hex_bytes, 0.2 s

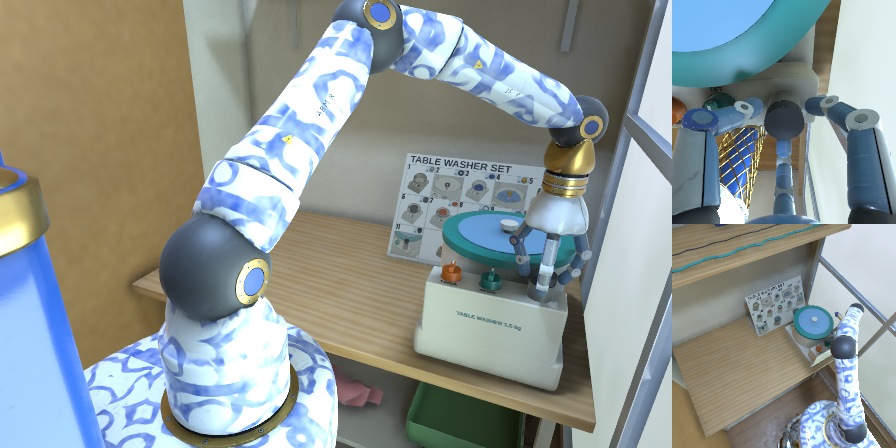R 343 360 622, 0 100 0, 54 0 -84, 50, tips 0 -33 146, 29 17 147, -29 17 147. Base. Camera 569, 0 39 92, 100 0 0

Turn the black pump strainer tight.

7F58087FF7FE8012B6A49800800800800800800800800800800800800
